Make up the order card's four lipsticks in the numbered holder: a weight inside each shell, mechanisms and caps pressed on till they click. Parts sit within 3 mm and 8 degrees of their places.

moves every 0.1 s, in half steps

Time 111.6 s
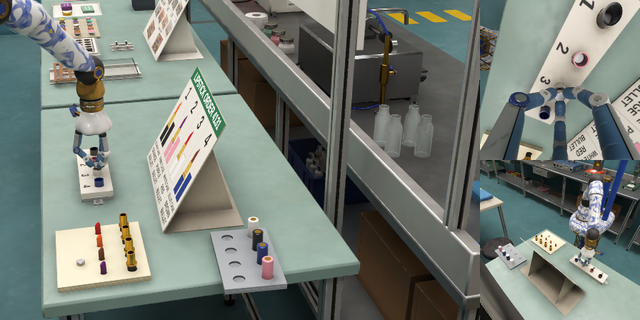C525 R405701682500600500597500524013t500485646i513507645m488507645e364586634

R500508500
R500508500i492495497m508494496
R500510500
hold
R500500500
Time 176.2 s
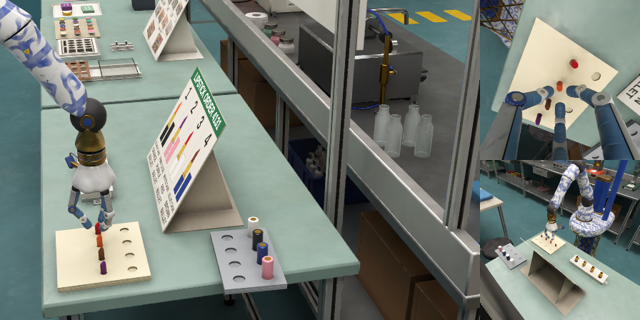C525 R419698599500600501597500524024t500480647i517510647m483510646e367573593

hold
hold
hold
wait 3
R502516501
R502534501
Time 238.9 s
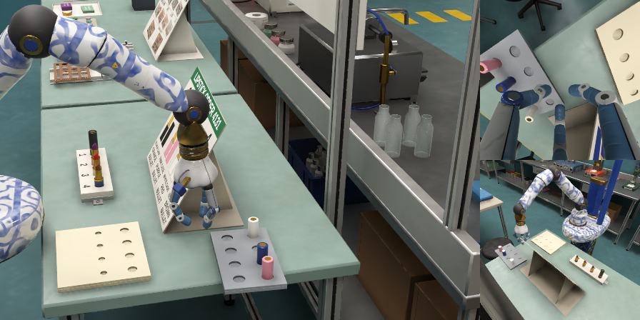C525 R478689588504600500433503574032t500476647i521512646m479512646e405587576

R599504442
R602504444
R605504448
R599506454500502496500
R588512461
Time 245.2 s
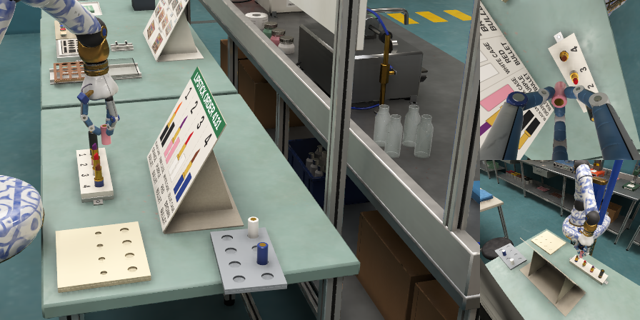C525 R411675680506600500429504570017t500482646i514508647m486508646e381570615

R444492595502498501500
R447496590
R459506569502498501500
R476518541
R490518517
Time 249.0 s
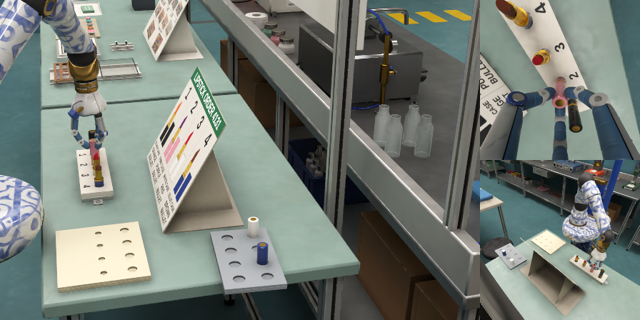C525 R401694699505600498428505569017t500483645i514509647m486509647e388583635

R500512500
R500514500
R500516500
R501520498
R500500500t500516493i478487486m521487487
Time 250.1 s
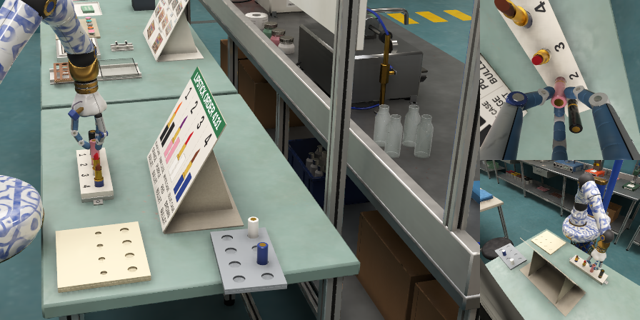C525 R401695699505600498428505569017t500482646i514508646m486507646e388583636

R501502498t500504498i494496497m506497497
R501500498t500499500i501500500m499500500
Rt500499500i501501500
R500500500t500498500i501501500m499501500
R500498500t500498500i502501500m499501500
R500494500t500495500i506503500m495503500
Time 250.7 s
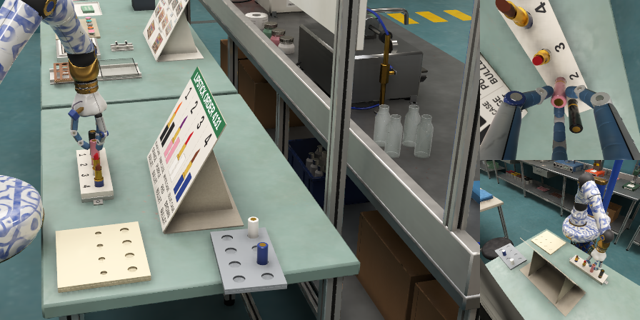C525 R401695698505600498428505569022t500479646i516509647m483508647e388583636

R500476500m495504500
R501458494t500498500m496503500
R517458464500502500500
R533470431
R547486409501502503500
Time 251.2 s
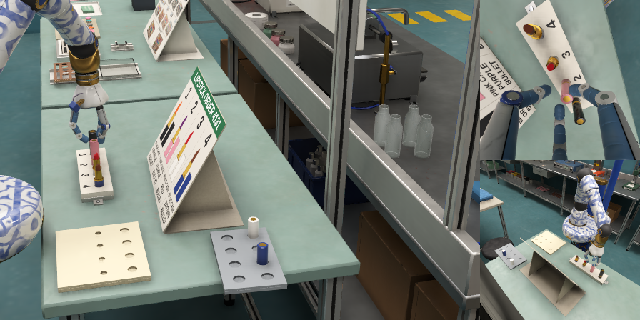C525 R404687691505600498429505570033t500476646i521512647m479512647e386577628

R549496401
R551500398499502502500
R551502398
R551502398
R551504398499502502500
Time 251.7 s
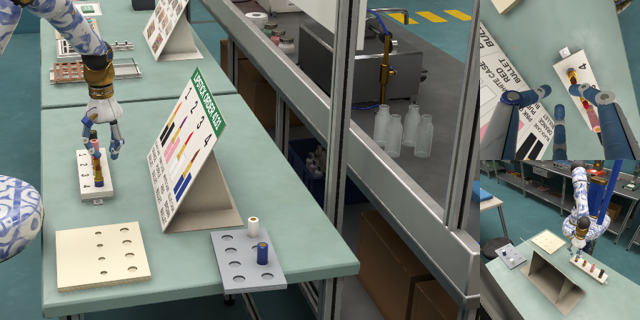C525 R417687665503600499429503571033t500476646i521512647m478512647e385571612

R549502397
R551502398
R551502398
R551502398500502500500
R551502398
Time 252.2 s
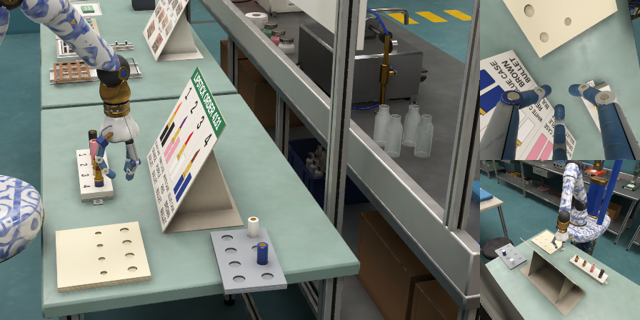C525 R430687638502600499430502572033t500476646i521512647m478512647e384569599

R553502399
R558504402
R563504405499502502500
R569504411
R575504416498502499500
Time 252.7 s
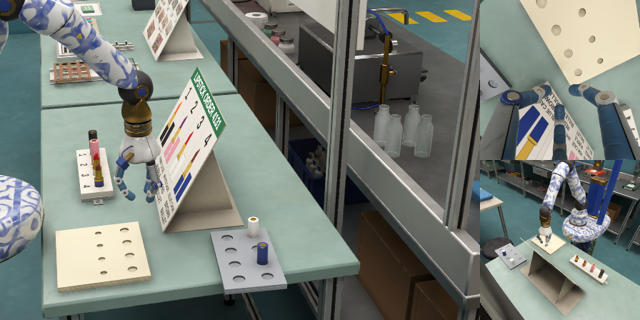C525 R445688613501600500431501572033t500476646i521512647m478512647e389572588

R583504426498502499500
R593504436500502500500
R604504454
R610504472
R611504496499502497500
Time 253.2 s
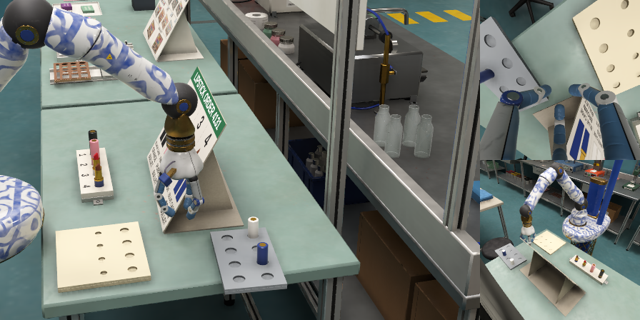C525 R469689598500600500432500573033t500476646i521512647m478512647e403583580

R612506515
R608506533498502499500
R604504548500502500500
R597506552
R584512550
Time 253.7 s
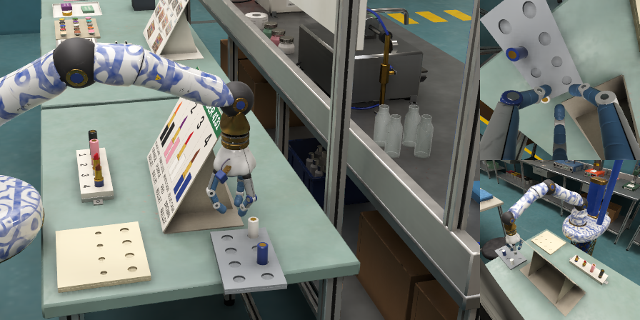C525 R497690605499600500433499574033t500476646i521512647m478512647e421605588

R556520535499502497500
R529524522
R510516511
hold
hold
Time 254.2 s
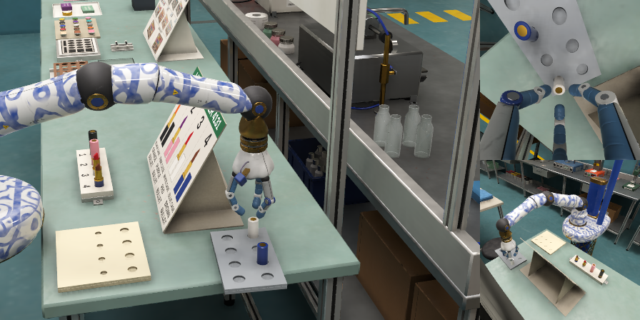C525 R505695610500600500434500575033t500476646i521512647m478512647e427617594

hold
R500500500
hold
hold
R502516501
R504534500
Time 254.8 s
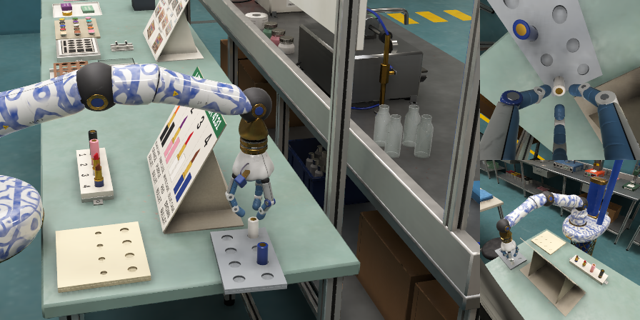C525 R505697610500600500434500575033t500476646i521512647m478512647e427618594

R504544500
R502540501
R500524500
R500508500
hold
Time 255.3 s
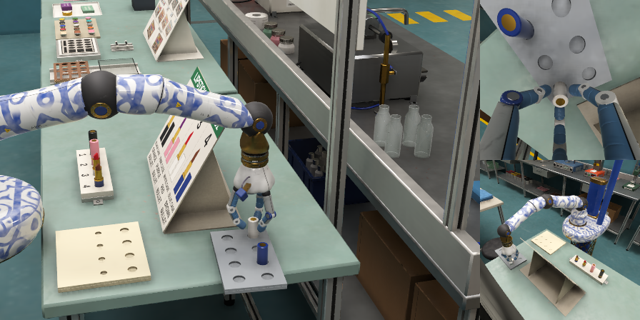C525 R505704610500600500434500575033t500476646i521512647m478512647e428622594

hold
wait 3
Rt500505500i495497500m505498500
Rt500510500i491495500m509495500
Rt500504499i494497498m506497498
Rt500501500i498499500m501500500
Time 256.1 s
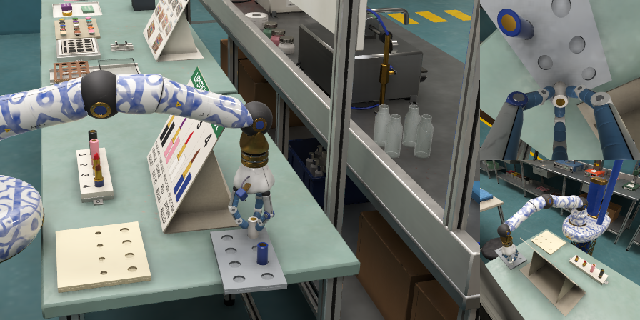C525 R505703610500600500434500575022t500481646i516509647m484509646e428622594

Rt500504498i494496497m506497497
Rt500512495i486492493m514492493
Rt500517492i478488487m522488487
Rt500516492i478488486
R500488500
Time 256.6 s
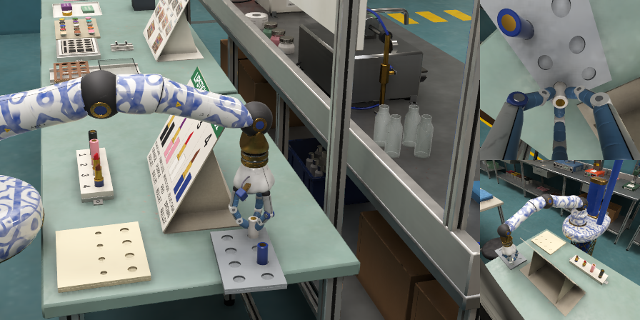C525 R505703610500600500434500575018t500484646i514509646m485508646e428622594

R500468500i480487487
R488444493500498500500m522489487
R467430481i481487488m522490487
R443432467500498500500
R420452455
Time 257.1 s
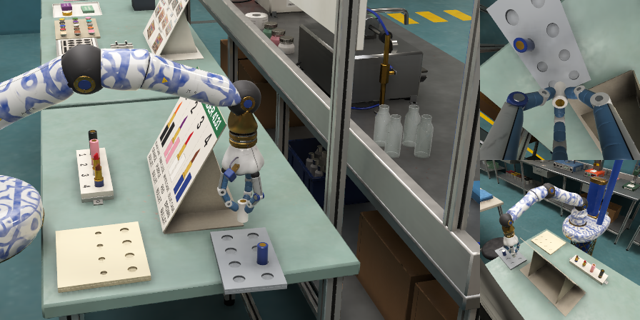C525 R497689605501600500433501574018t500484646i514509646m485508646e422607589

R403472452502498501500
R395482457
R391484473
R388484492501498503500
R390484514
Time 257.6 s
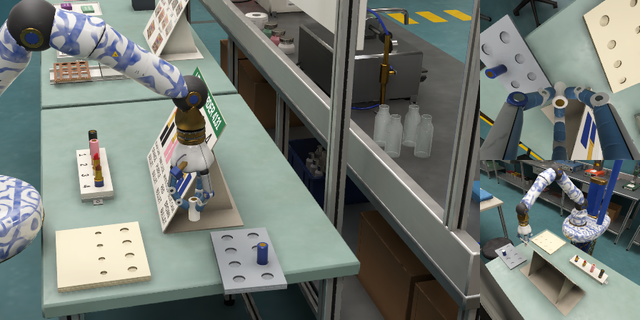C525 R473685598501600500432501573018t500484646i514509646m485508646e403583581

R392484534
R399486554498498503500
R408486566
R418486577501498503500
R422486584
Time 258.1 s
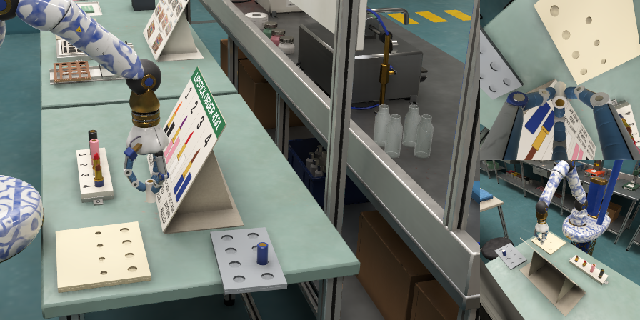C525 R446681614501600500431501572018t500484646i514509646m485508646e387570588

R428488590
R433488595501498503500
R438488598
R439488599
R442488598
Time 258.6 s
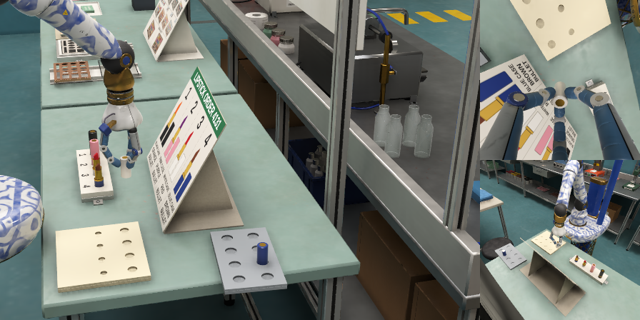C525 R429678639501600500430501571018t500484646i514509646m485508646e379567597

R442490598502498501500
R445490598
R444490599502498501500
R442490598
R442488598499498502500
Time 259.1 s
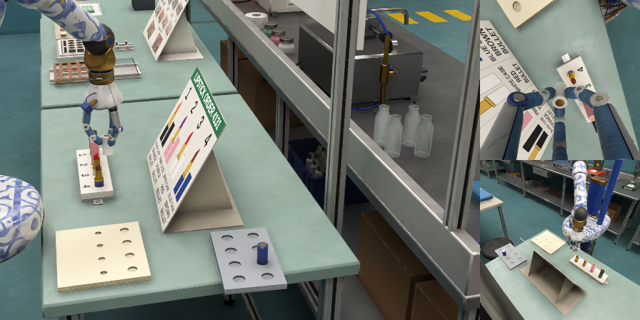C525 R415675665501600500429501571018t500484646i514509646m485508646e379567606

R444490595
R450496589502498501500
R460506567
R475516539i482487488m522491487
R490518517
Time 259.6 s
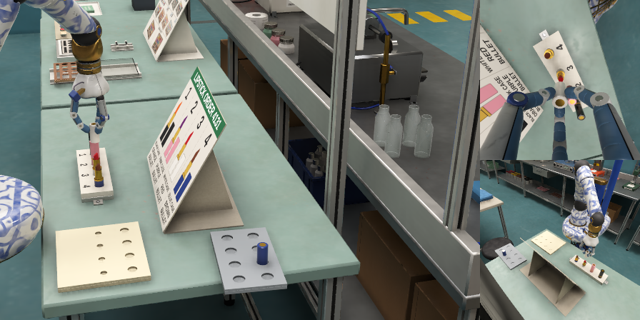C525 R405676682500600499428501570018t500484646i515508646m485508646e382571617

hold
R500502500
hold
hold
hold
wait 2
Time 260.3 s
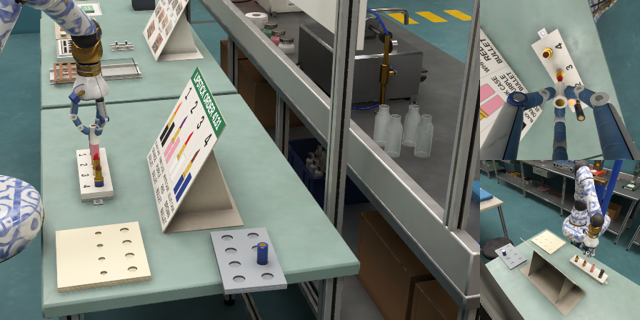C525 R405677683500600500428500570018t500483646i515508646m485508646e383572617

R501512498
R499524497
R499534497
R501538498
R501536498
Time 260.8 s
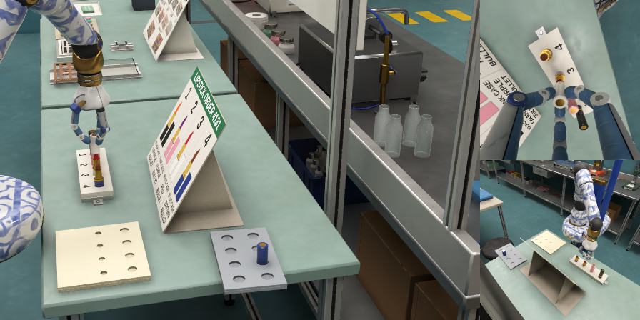C525 R405684682500600500428500570018t500483646i515508646m485508646e385574619

R500528500
R500514500
R500504500
hold
Rt500516492i480488489m521490488
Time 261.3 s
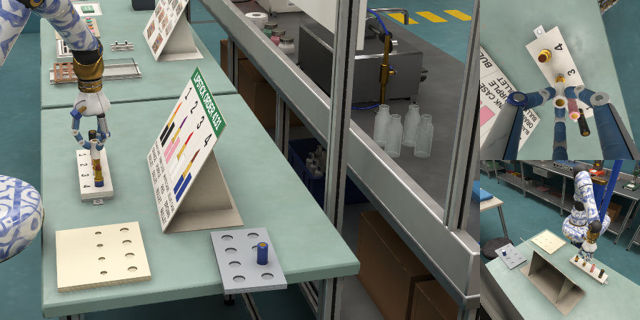C525 R405688682500600500428500570018t500483646i515508646m485508646e387575621

R500500500
R500504500
R500508500
R500510500
R500510500
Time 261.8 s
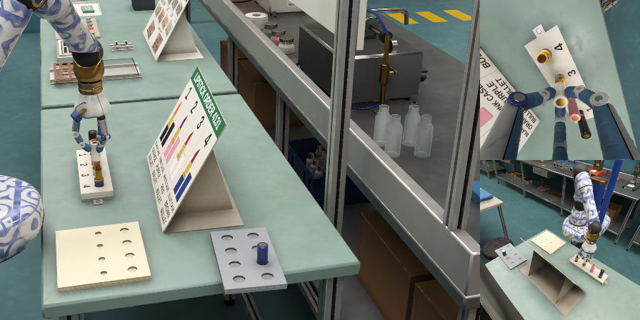C525 R405689682500600500428500570018t500484646i515509647m485509646e387575621

R500510500
R498510499i479488487m521489488
R498510499
R500510500
R500510500
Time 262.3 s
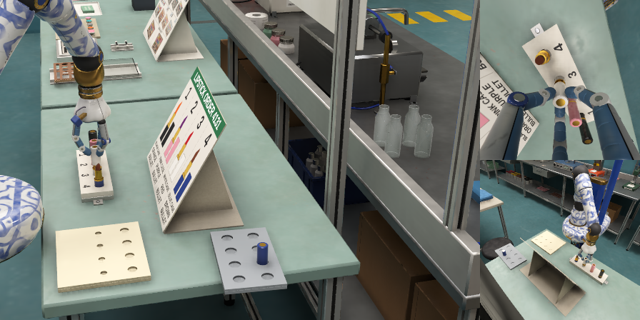C525 R405692682500600500428500570018t500484646i515509647m485508646e388577623

R500510500
R501510498
R501512498
R500512500
R500510500
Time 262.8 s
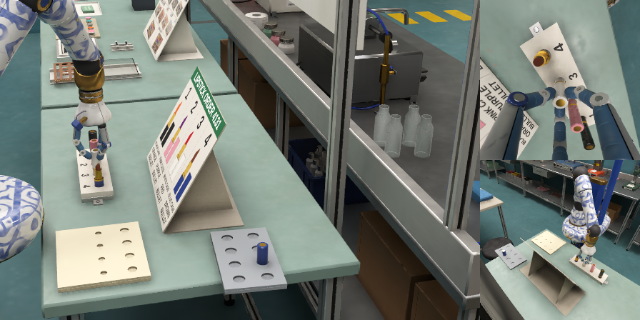C525 R405695682500600500428500570017t500484646i514509646m485508646e389578624

R498512499
R498516499
R500518500
R500500500
hold
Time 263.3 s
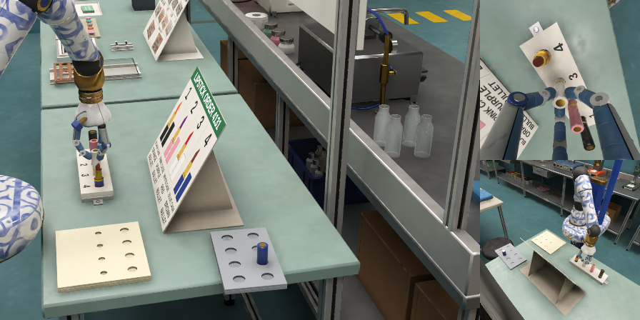C525 R405695682500600500428500570018t500484645i514509646m485508646e389578624

hold
hold
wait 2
Rt500512495i484490491m516491491
R500500500t500504498i494497497m506497497
Rt500499500i501500500m500501500
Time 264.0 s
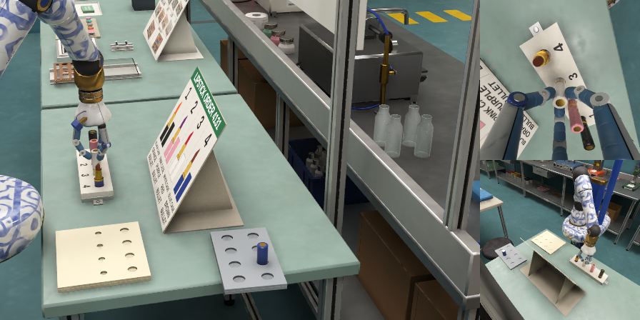C525 R405695682500600500428500570019t500483646i515509646m484508646e389578624

R500498500i501501500m499501500
Rt500498500i501501500m499501500
R500494500t500498500i502501500m499501500
R500476500t500495500i504502500m497502500
R504460493t500495500i504502500m496503500
R519460465m497502500
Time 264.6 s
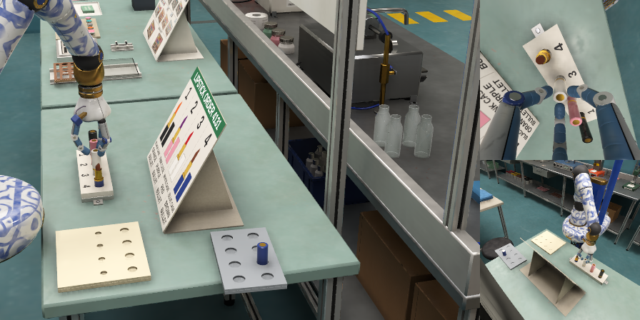C525 R405690682500600500428500570029t500478646i519512647m481511646e388576622

R537470433
R550484411500502500500i501500500
R554496404
R555502402
R556504401
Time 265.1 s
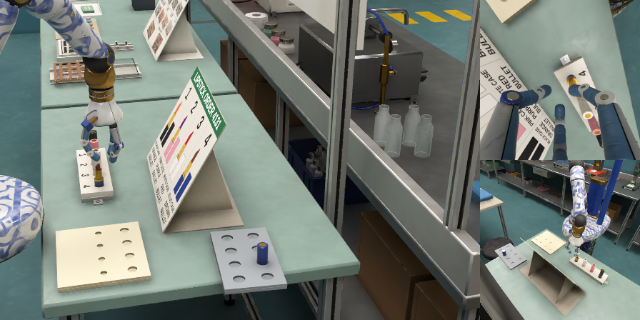C525 R417686660500600501429500570032t500476646i521512647m479512646e385570608

R558504402498502499500t500500501
R557502403
R558502402498502499500
R558504402
R561504404500502500500
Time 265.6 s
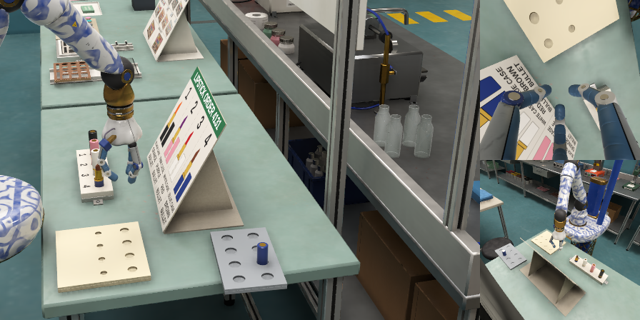C525 R432687634500600500430500571032t500476647i521512647m479512646e386570596

R565504409
R569504411498502499500
R572504413
R578502418499502497500
R582504420
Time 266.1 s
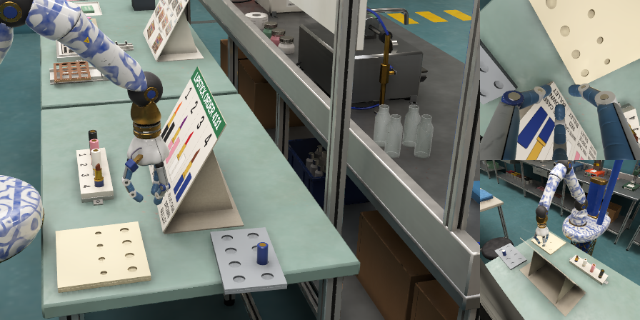C525 R450688611500600501431500572032t500476647i521512647m479512646e392574585

R588504426
R589504432498502499500
R594504439
R598504444499502497500
R603504451499502497500
